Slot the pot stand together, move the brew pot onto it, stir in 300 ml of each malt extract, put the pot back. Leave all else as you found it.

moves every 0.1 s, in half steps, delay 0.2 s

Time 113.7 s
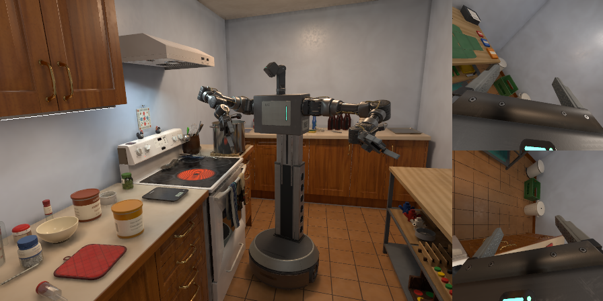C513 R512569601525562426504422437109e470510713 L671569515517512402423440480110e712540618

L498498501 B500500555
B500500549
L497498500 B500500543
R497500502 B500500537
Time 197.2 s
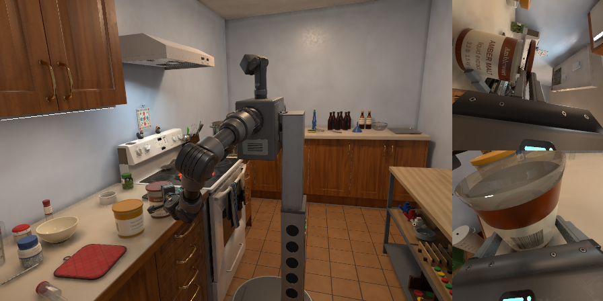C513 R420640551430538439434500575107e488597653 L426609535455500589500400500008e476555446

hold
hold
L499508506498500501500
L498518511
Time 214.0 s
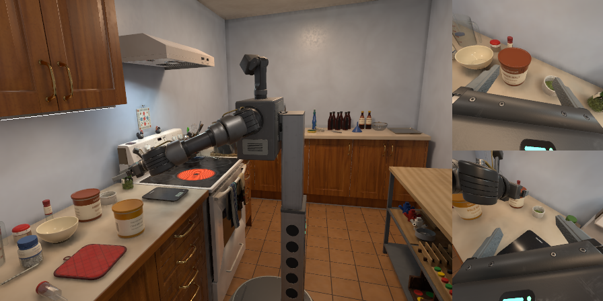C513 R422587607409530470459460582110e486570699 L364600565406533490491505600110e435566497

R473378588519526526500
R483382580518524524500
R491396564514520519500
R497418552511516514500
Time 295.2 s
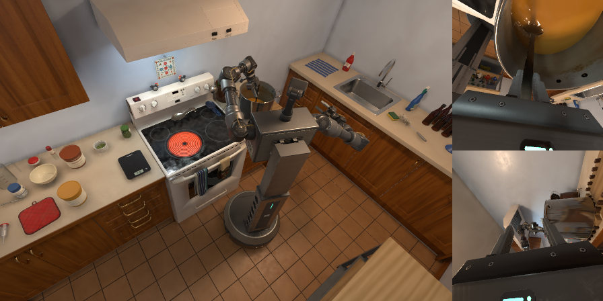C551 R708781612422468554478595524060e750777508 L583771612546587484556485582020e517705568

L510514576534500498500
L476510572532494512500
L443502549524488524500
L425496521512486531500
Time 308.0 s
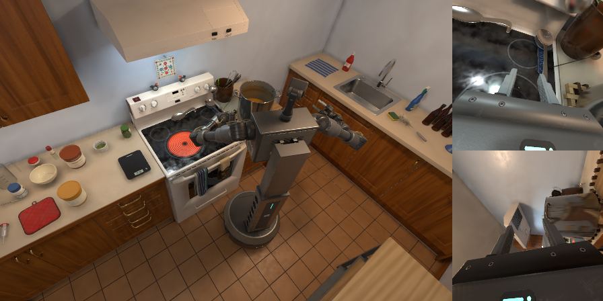C551 R700781616419467549474594522060e749779512 L508822607461557572583488554047e474798519

R396498547495478494500 L533458543524524442500
R396498546493478489500 L536450540523524438505
R399500542491478487500 L541442536522524434500
R405500538493480483500 L543434532523524432504
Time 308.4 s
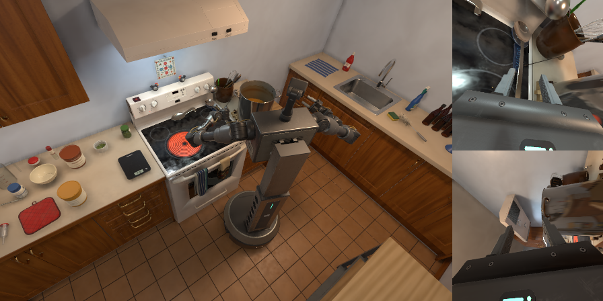C551 R680781625413468537472595516060e745782529 L514815616494554584578450537055e468794514

R408500535492482479500 L546426527522526429500
R410500533491482476500 L547420518520528429500
R415500531491482474500 L547416510519528432500
R423500527494484473500 L545420503515526438500
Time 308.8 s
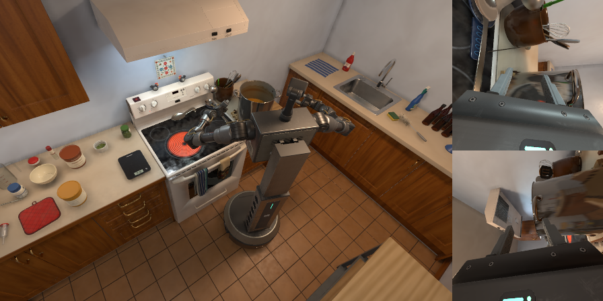C551 R660781633405481525482598507060e740780546 L523801622531535588550415516060e466794510

R438500519495488475500 L540430500512524447500
R459502512495492482500 L534444498508520459500
R479500506 L526458497507514471500
L518472497504510480500
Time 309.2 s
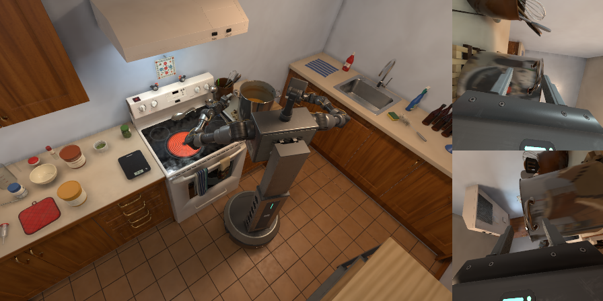C551 R646781639401498516498600501060e734775561 L532786622556509582513401502060e468796510

L509486497501506490500
L502494499501502496500
hold
hold
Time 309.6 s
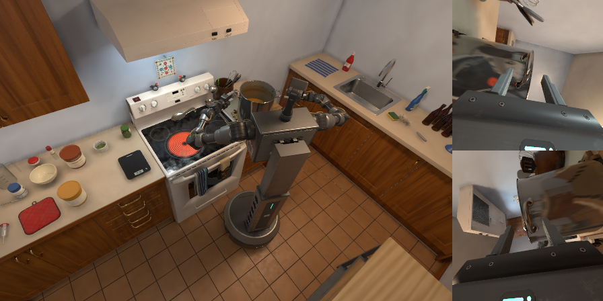C551 R644781639401500515500600500060e733773564 L535781622561500579500400500060e470798511

hold
R488500498500502500500 L505502512500502500500
R473500498 L509500524500504500500
R459500498500504500500 L515500538498506499500
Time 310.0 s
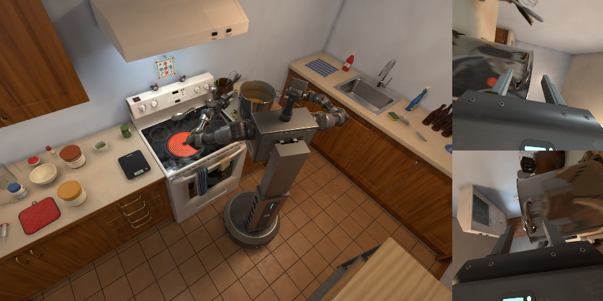C551 R644781639401500515500600500060e733773564 L535781622561500579500400499060e470798511

R450500499500506500500 L519500546498506499500
R447500503 L523500547
R448500505500502500480 L529500542500502500481
R458500506 L527500533
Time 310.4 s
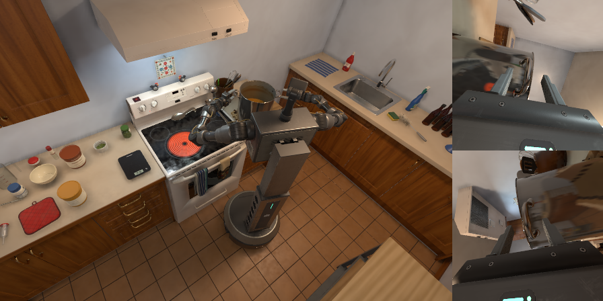C551 R635781639402500518500600500060e731776565 L538781630564500576499400500060e473797518

R467500505500500500460 L522500525499500502460
R482500503500500500460 L510498514499500502460
R494500500500500500469 L505498504500500500463
hold
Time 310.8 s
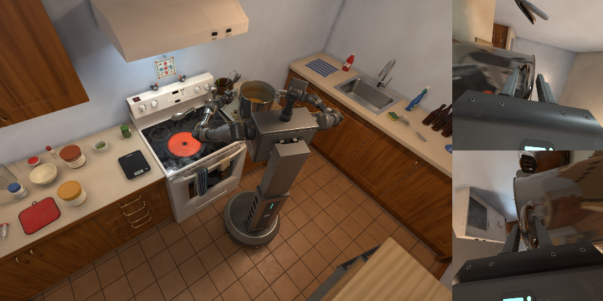C551 R628781640402500518500600500032e726779568 L543781636565500576500400500037e478797526

hold
hold
hold
hold
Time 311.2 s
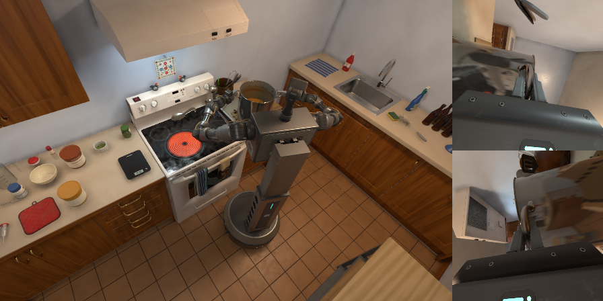C551 R627781640402500518500600500012e726779569 L543781637565500576500400500011e478797527

R501500498
R501492498 L501490498
R501480498 L501480498
R499460498 L499460498
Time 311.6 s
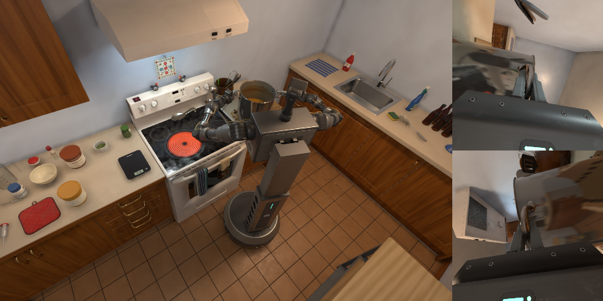C551 R627781640402500518500600500012e726779569 L543781637565500576500400500011e478797527

R497438497 L495438494
R481416488501498502500 L481414481502498499500
R462406467505496504500 L461400457506496500500
R432412443509492505500 L433406425509494499500
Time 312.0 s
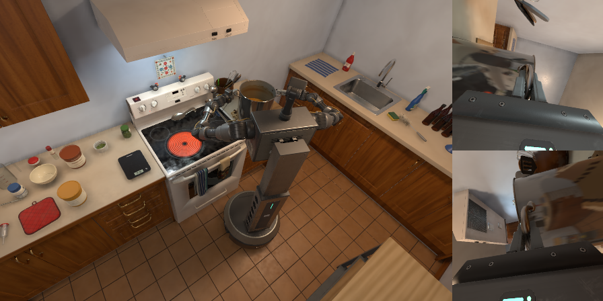C551 R626778642402502518502600497012e726778569 L543779638565503576500400504011e477796527

R409438428506490502500 L410438404507492498500
R396460422504488501500 L398462396502490499500
R395474426502488501500 L397476399502490499500
R398474435503488503500 L403474407504490499500
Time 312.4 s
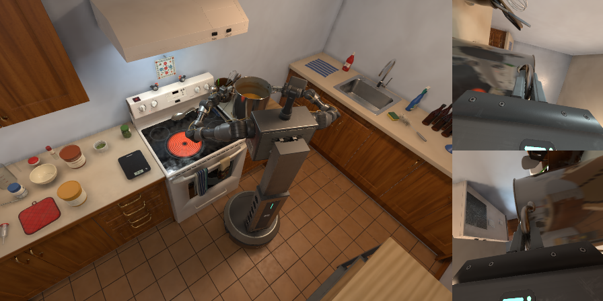C551 R612769635401501514501600499012e722777573 L529769627561501579500400501011e467791518

R401474440505488506500 L405474412506488502500
R406476440505488506500 L409474414506488502500
R405474435501488502500 L409476409502488501500
R402472430501488502500 L406476404502488501500
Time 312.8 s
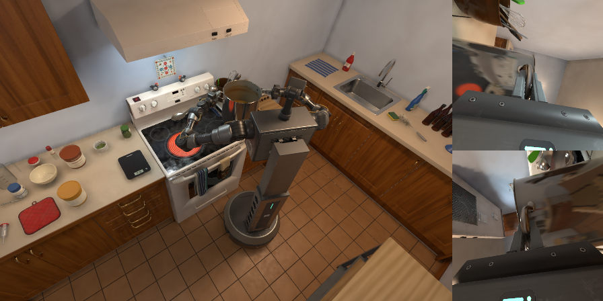C551 R589769625400501506501600499012e709783580 L507769610555501584500400501011e455785494

R400472430503486503500 L402472403502488501500
R409472436505488504500 L414470413506488502500
R422474447505490506500 L427472430506490502500e503464423
R427476452503490505500 L433476433503490503500e524522430
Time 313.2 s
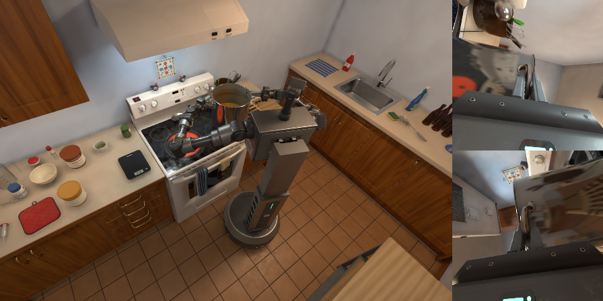C551 R567769614400502498502600499012e693787586 L486769593549501587499400502011e448770470

R420478448501490504500 L426476427501488502500
R408476438501488502500 L415474415502486501500
R400472430503488503500 L407472407504488501500
R397472427503488503500 L404474404506488502500
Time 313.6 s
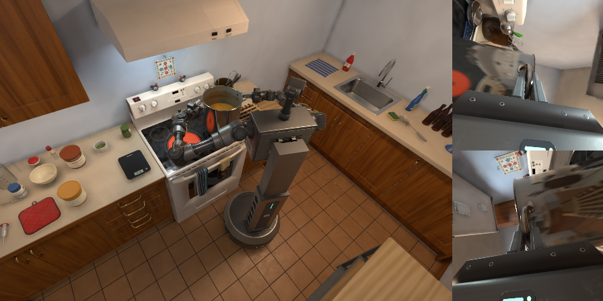C551 R549769607400501492502600499012e677789589 L470769581543502590500400502011e451770454

R398474431503488505500 L407474409504486501500
R402476437501488504500 L411476414501486502500
R407476440499488504500 L415474415501486502500e517484459
R408474438501488502500 L418472414501488502500e512480466
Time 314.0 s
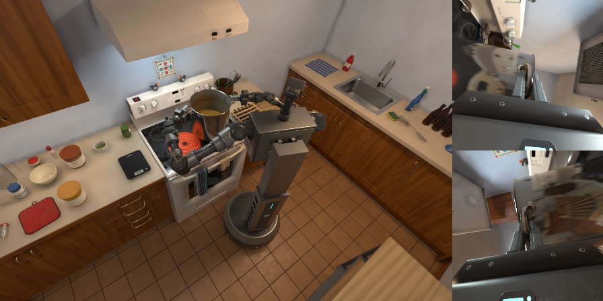C551 R525769595401502485502600500012e656788590 L448769563536500593499400500011e458772441

R411472435501488502500 L420472413501488502500e508478473
R413472436501490504500 L421474415503488503500e505476478
R423476443501492504500 L431478425501488502500
R443488455501492504500 L447488440501490502500
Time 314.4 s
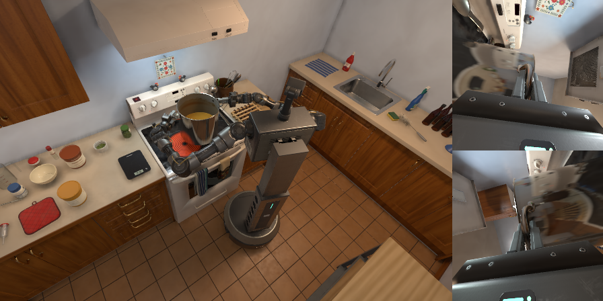C551 R506769586402502478502600500012e635785588 L431769549531501595499400501011e460769434

R470504468 L472504460501492502500
R498518480 L498516479
R521520492499498504500 L519518491499496502500
R535514496 L532508497
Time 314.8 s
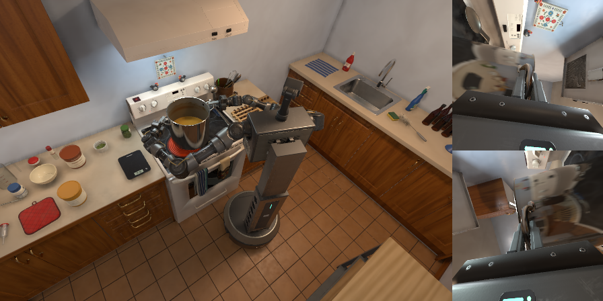C551 R488774578404502473502600500012e621782583 L415774537525500597499400500011e460766431

R545508497 L540500498
R547500496 L545492497
R547492498 L545486495
R542488498 L543484496
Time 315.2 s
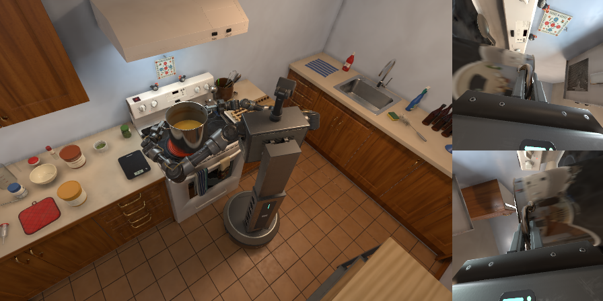C551 R486783577404502473502600500012e625787581 L413784537525500597498400500011e463769430

R541492504 L542484500
R536508511499502502538 L545500503499506504538
hold
hold
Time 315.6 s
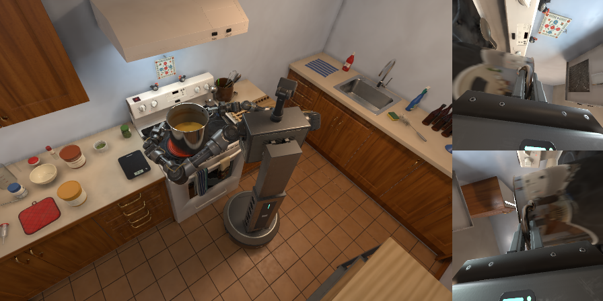C551 R488785576404500471500600500012e626789580 L414785536521500598500400500012e464771429

L510506501
L485520500497500495500
L479524500
R468512494
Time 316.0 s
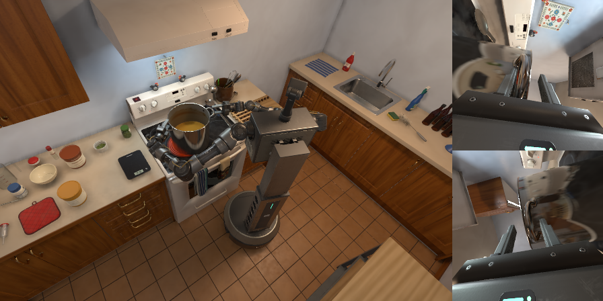C551 R495784578404498472498600500050e624788580 L421782536523500597503400499046e463770431

hold
R508498500 L499502489
R530494505 L506494479
R546496512 L501496463
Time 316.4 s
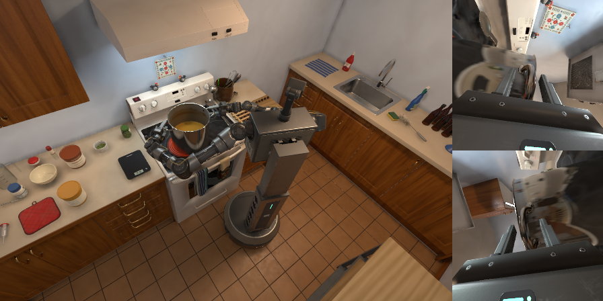C551 R490786577404501472501600500050e619787578 L417786537524500597500400500050e461770434

R557498518 L490500445
R557500518 L481502438
R548500513 L483502445
R537498509 L492498464
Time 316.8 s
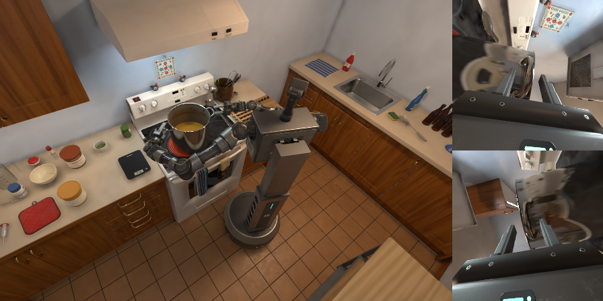C551 R500785580404500473500600500050e626789581 L416785528524500597500400500050e462768431

L500496485
hold
hold
R498500499 L498500499
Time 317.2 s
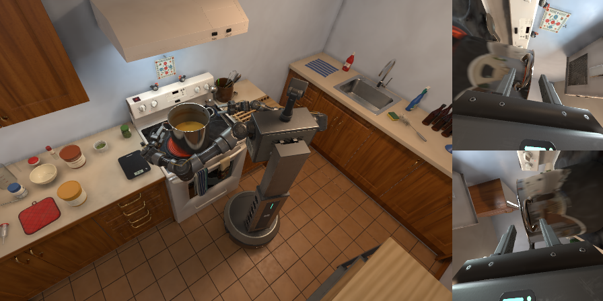C551 R506785581404500473500600500050e633791583 L415785522524500597500400500050e463766428

hold
hold
hold
R510498503 L494498494
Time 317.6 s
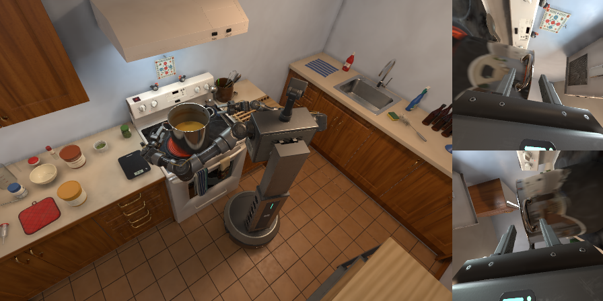C551 R505786581404500472500600500050e633791583 L414785522524500597500400500050e463766428

R517498505 L484500485
R533498510 L470500474
R548498515 L462498465
R557500518 L466498467
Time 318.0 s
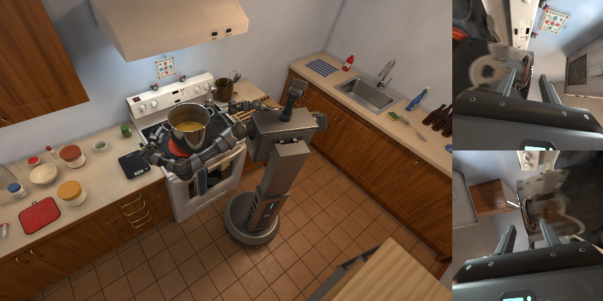C551 R508786582404500473500600500050e635791583 L412785520524500597500400500050e462765428

R559500518 L474496475
R548500513 L486498485
R533498508
R517498505
